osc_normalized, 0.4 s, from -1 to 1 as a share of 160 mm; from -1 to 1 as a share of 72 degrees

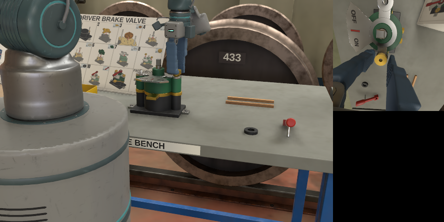R 466 -269 988, 0 0 -100, 91 -41 0, 35. Camera -670 -273 1251, 94 3 -33, 4 -100 1

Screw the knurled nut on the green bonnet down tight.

[-0.016, 0.096, 0.000, 0.000, 0.004, 0.702, 0.23]
